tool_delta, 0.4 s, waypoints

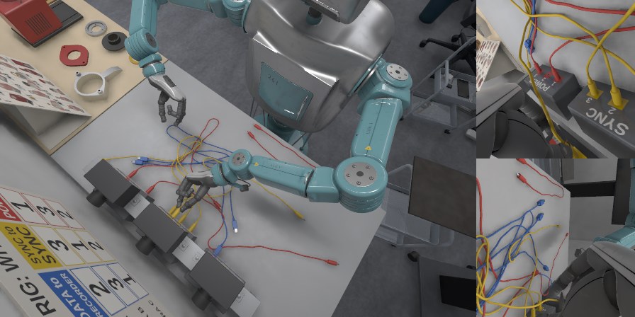R -193 636 380, -22 72 -65, 95 0 -32, 14, tips 15 26 125, 15 67 125, 6 44 74. L -138 670 114, -54 23 -81, 73 -34 -59, 0, tips 15 -39 124, 16 -56 125, 6 -44 65. Base. Camera 809, 4 93 37, 100 -4 0

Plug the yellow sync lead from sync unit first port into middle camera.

R500500500500500500499t500500500i500500500m500500500 L497501508500500500501t500489496i501509497m500499499 B500500500
